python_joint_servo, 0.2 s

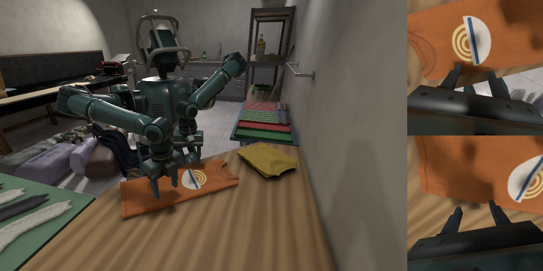R joints 112 27 -116 82 -68 78 26, 525 -146 872, -1 0 -100, -37 93 0, 61. L joints 126 5 -122 99 -54 62 46, 401 -14 873, 1 0 -100, -46 -89 -1, 61. Torso joints 261. Base. Camera 1012 -235 1300, -81 38 -44, 42 91 -1
right.servo_j([1.960, 0.471, -2.031, 1.436, -1.181, 1.366, 0.461])
right.gripper.move(0.061)
left.servo_j([2.202, 0.091, -2.130, 1.722, -0.948, 1.085, 0.805])
left.gripper.move(0.061)
torso.move(0.261)
base.move(0.000, 0.000, 0.000)

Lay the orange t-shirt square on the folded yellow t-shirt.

right.servo_j([1.967, 0.423, -2.054, 1.437, -1.164, 1.330, 0.625])
left.servo_j([2.210, 0.034, -2.136, 1.711, -0.921, 1.050, 0.958])
